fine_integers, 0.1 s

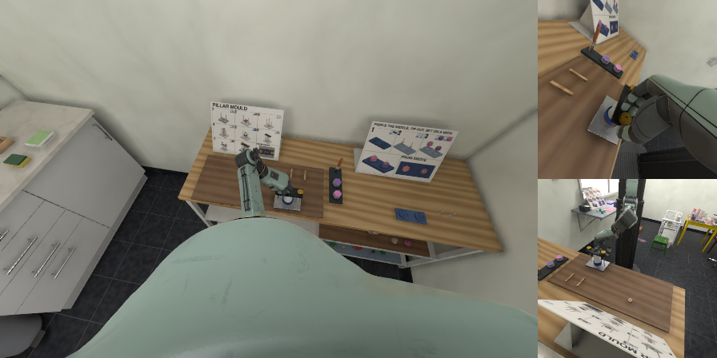R 530 -143 146, -2 -5 -100, -37 -93 5, 34, tips 19 30 149, 30 83 150, 8 83 149, -13 49 79. Camera 97 -13 979, 51 -10 -86, -19 -98 0
53017,-14348,14578,30341,-5909,-101,3428,1912,2961,14891,3035,8308,14954,820,8289,14946,-1347,4855,7925

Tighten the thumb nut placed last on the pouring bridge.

52929,-14334,14674,30607,-4309,-65,3421,1924,2899,14853,3058,8358,14957,814,8275,14945,-1349,4856,7912
